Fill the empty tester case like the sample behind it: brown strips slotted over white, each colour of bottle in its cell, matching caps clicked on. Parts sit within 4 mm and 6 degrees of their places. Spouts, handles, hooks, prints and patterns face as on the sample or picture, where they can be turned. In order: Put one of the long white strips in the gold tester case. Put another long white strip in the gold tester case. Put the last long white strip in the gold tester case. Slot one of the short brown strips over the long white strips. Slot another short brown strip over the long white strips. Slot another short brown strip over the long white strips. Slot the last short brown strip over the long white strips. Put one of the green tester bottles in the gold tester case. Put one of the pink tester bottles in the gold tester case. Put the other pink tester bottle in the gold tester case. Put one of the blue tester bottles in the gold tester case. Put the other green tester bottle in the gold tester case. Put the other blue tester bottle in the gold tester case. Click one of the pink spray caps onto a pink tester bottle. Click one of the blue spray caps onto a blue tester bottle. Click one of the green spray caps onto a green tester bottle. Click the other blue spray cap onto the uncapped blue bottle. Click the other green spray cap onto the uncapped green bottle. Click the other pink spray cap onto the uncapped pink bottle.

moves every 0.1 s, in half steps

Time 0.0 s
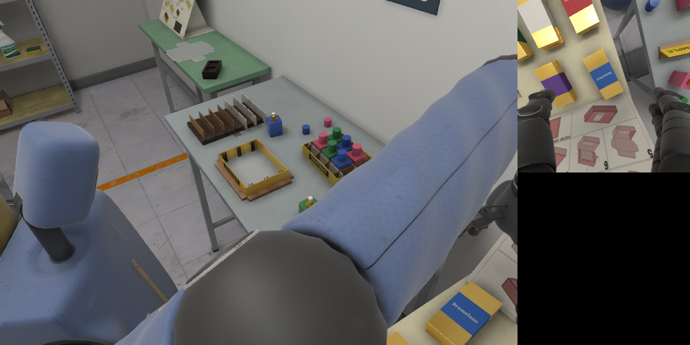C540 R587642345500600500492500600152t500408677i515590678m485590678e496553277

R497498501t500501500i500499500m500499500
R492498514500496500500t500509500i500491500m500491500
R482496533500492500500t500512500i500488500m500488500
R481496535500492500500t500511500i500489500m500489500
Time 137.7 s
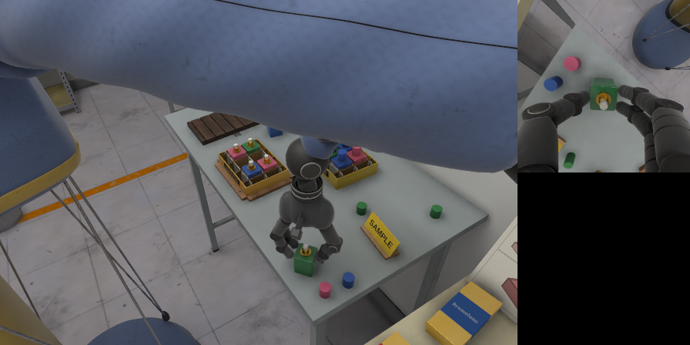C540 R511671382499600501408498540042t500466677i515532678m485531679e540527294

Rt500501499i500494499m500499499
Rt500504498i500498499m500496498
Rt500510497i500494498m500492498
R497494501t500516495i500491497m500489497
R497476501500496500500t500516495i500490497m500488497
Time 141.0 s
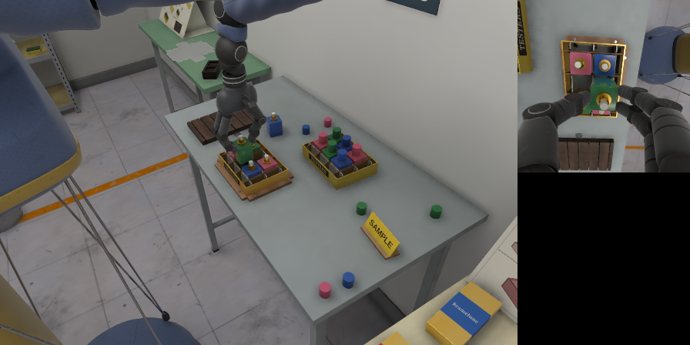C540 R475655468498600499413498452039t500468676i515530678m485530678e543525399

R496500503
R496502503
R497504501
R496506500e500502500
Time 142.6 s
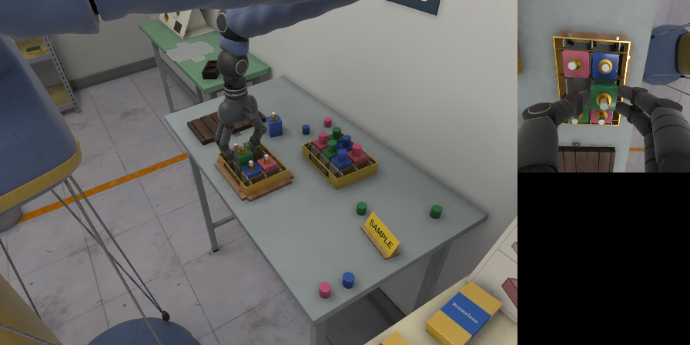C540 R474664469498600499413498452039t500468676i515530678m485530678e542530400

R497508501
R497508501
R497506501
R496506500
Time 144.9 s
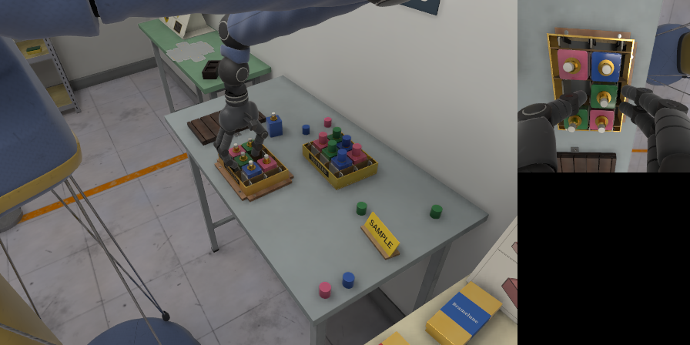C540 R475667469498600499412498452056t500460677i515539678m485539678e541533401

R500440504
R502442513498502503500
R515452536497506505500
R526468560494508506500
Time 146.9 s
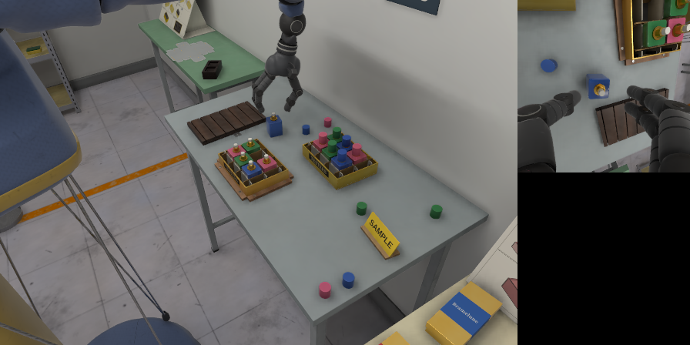C540 R500660522475597493407474473073t500451677i515547678m485547678e527531428

hold
R497498498
hold
hold
R497498501
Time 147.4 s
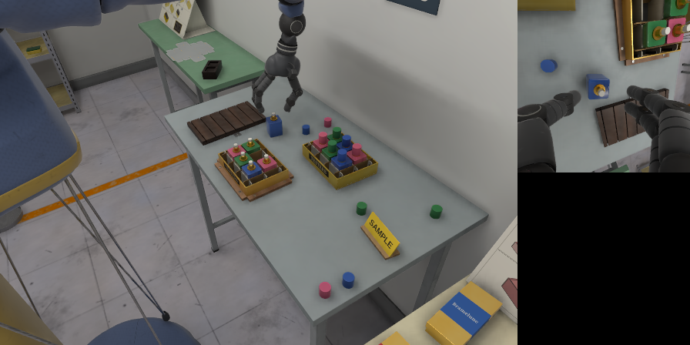C540 R500660522475597493407474473073t500451677i515547678m485547678e527531428

hold
R496508500t500505500i500495500m500495500
R494524499
R494534499t500505500i500495500m500495500
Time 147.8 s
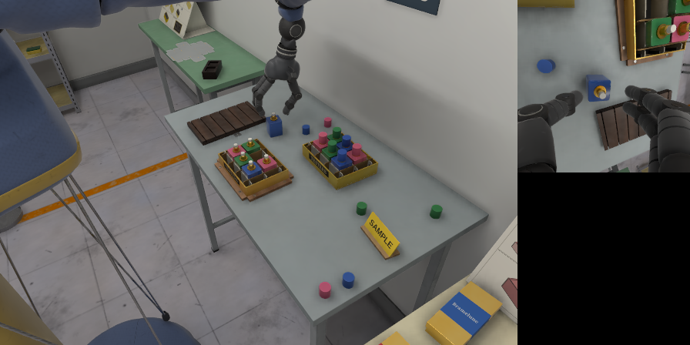C540 R499664522475596493407474473065t500455677i515543678m485543678e526533429

R496534500t500505500i500495500m500495500
R497528501t500505500i500495500m500495500
R498524499t500505500i500495500m500495500
R498520499t500505500i500495500m500494500
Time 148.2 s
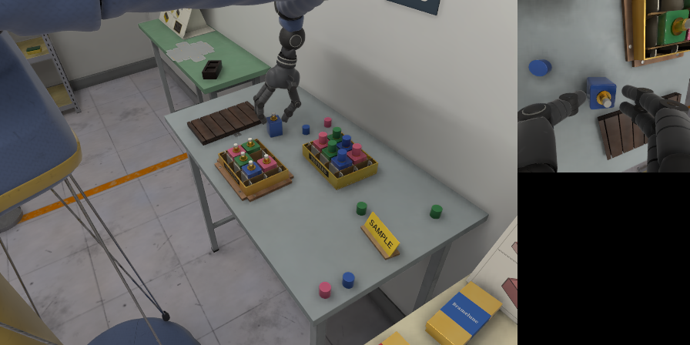C540 R499671522475596493407474473055t500460677i515538678m485538679e525538430

R498514499t500505500i500495500m500494500
R497508501t500505500i500495500m500494500
Rt500505500i500495500m500494500
Rt500505500i500495500m500494500
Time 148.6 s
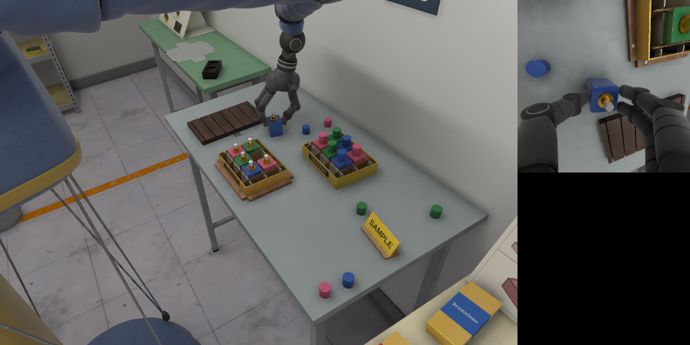C540 R499673522475597493407474473044t500465677i515533678m485532679e524540430

R497496498t500501500i500495500m500499500
Rt500505498i500497499m500496498
Rt500511497i500493498m500492497
Rt500516495i500490497m500489497
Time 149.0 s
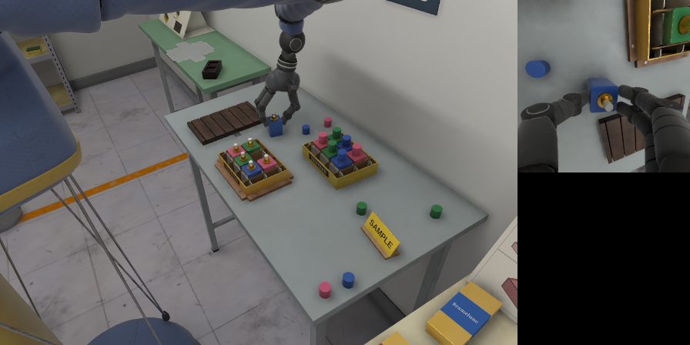C540 R499673522475597493407474473042t500466677i515531678m485531678e524540430

R497486501
R497466498500498500500m500489498
R496440495501496498500
R494418490500494500500
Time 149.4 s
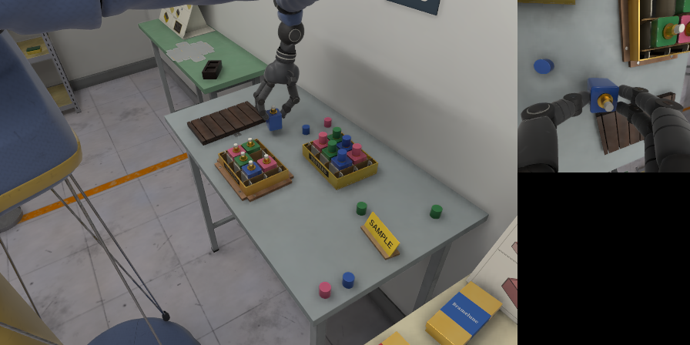C540 R499664521476597493408475471041t500467676i515531678m485531678e526535429

R492408477500492500500e520442484
R488410459498490499500e524442472
R481424439497490501500e529454456
R475444422499492502500e535464444
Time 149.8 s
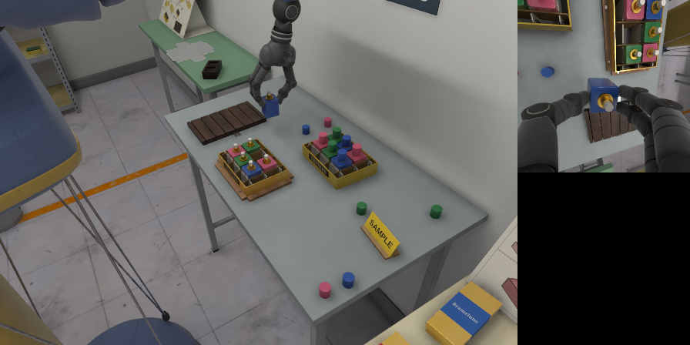C540 R496646510477597491410475464041t500467676i515531678m485531678e533523420

R472468409499492502500
R473486405497490501500
R472500402497490501500
R471512404499492502500
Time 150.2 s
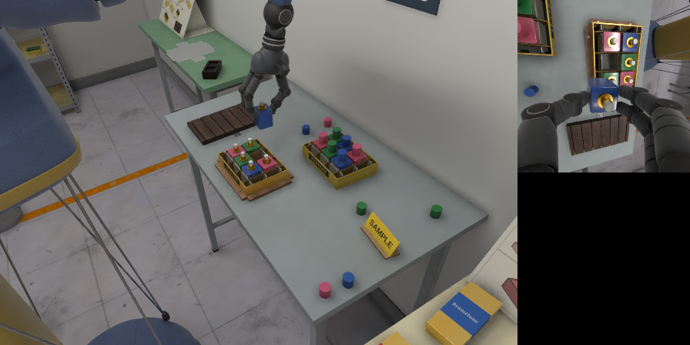C540 R490644489477597490413475458041t500467676i515531678m485531678e540519405

R472526414499492502500
R477538430497492501500
R484544455497494501500e504522484
R489544478499494502500
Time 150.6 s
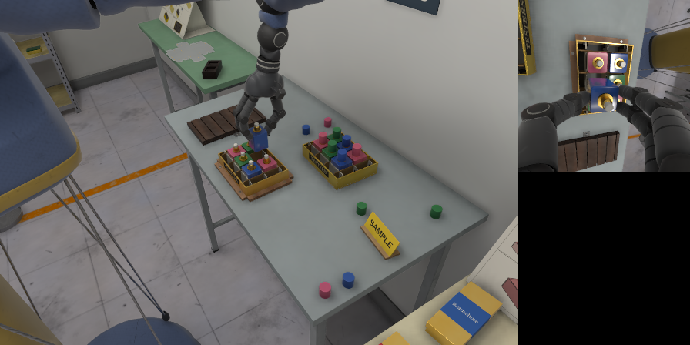C540 R486653476477597488415474454041t500467676i515531678m485531678e544524396

R495528493
R497510496
hold
hold
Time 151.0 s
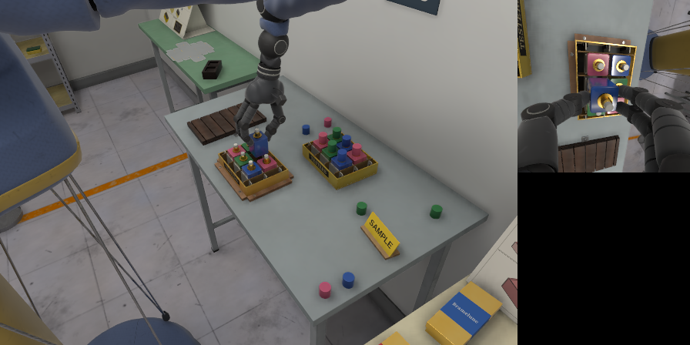C540 R486656475477597488416474453041t500467676i515531678m485531678e544526396

hold
R495498502
R495502502
R495504502
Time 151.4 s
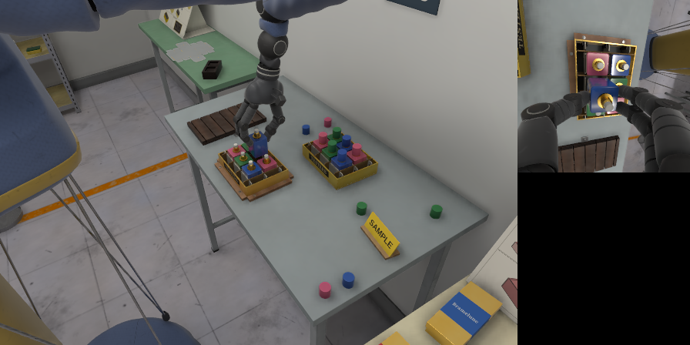C540 R486657475477597488416474453041t500467676i515531678m485531678e543527396

R496506500
R496508500
R497508501
R497508501
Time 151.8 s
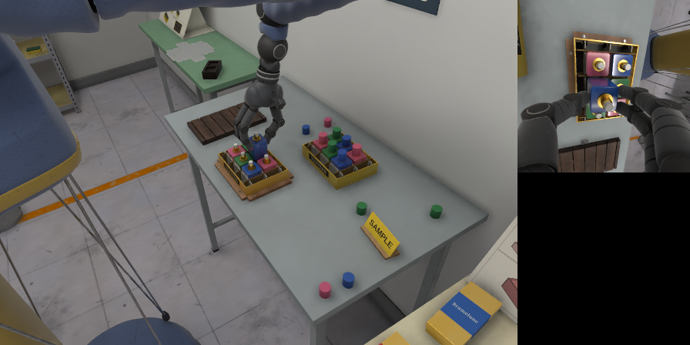C540 R485660475477596487416474453041t500467676i515531678m485531678e543528397

R497508501
R498508499
R500506500
R497508501
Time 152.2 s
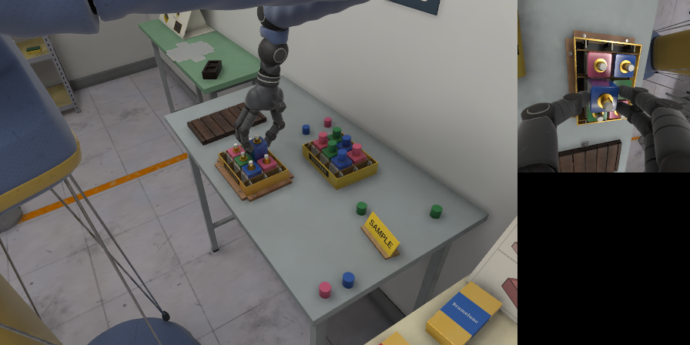C540 R486662475477597488416474453041t500467676i515531678m485531678e543530397

R497508501
R498508499
R498508499
R496508500
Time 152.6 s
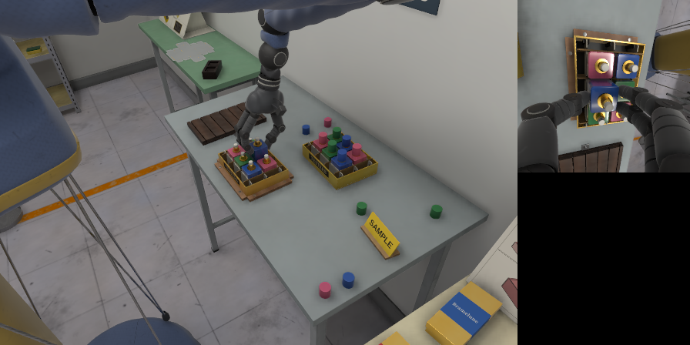C540 R486665475477597488416474453041t500467676i515531678m485531678e543532397

R496508500
R498508499
R498508499
R498508499
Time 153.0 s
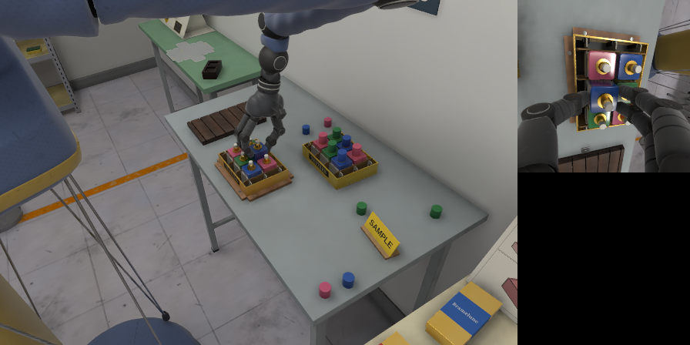C540 R485667475477597488416474453041t500467676i515531678m485531678e542533398

R497508501
R497508501
R498508499
R497504498
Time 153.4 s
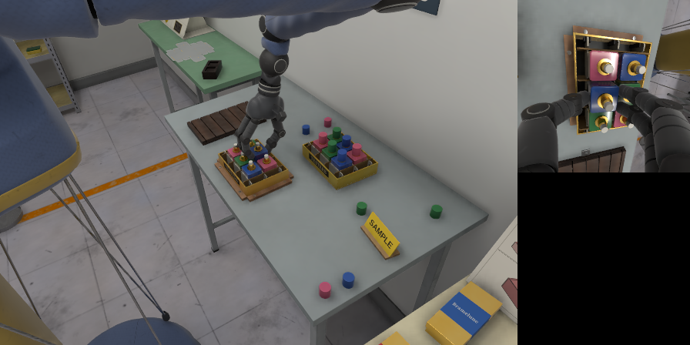C540 R486669475477596488416474453041t500467676i515531678m485531678e542535398

R496496500
hold
hold
hold
hold
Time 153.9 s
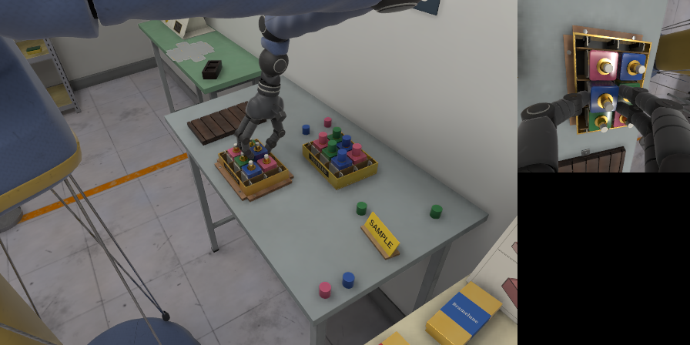C540 R485669475477597488416474453041t500467676i515531678m485531678e542535398

hold
Rt500508499i500494499m500494499
Rt500501500i500499500m500499500
Rt500499500i500501500m500501500
Rt500498500i500503500m500503500
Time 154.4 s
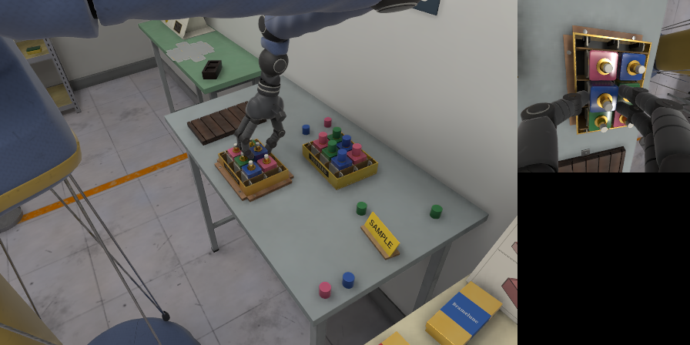C540 R485669475477597488416474453044t500465677i515532678m485531678e542535398

Rt500498500i500503500m500503500
hold
Ri500502500m500503500
R498496499
hold
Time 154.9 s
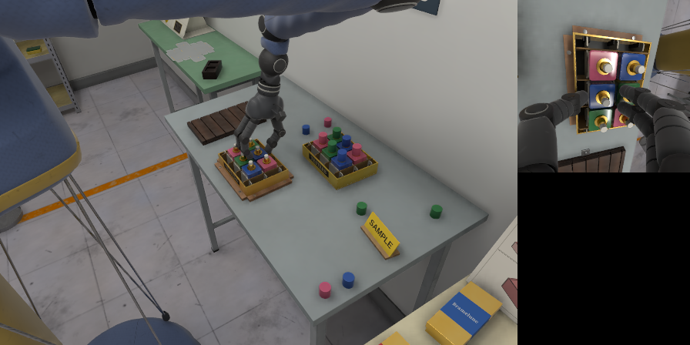C540 R485668475477597488416474453049t500463677i515535678m485535678e542534398

R499496497
hold
R498496499
hold
